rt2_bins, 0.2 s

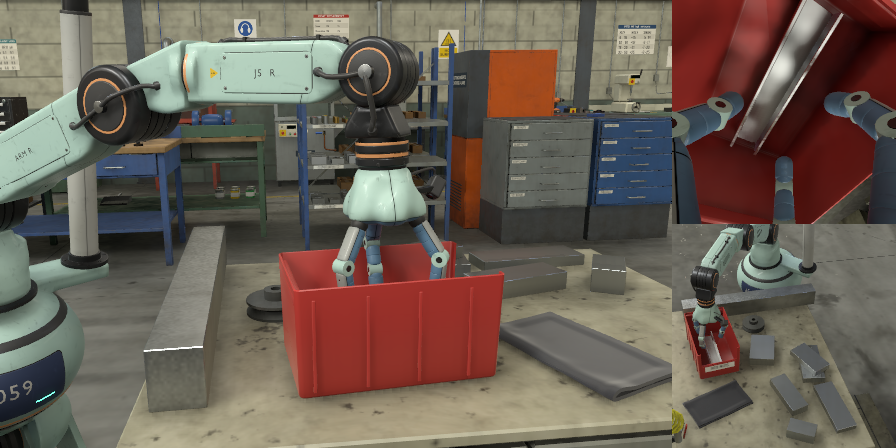R 648 185 91, 4 0 -100, 75 -66 3, 77, tips 0 -47 147, 40 23 146, -40 23 146. Camera 1012 -357 325, -61 76 -22, 78 63 -1

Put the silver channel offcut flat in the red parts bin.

0 126 127 165 130 120 128 70 128 114 129 141 135 128 116 135 128
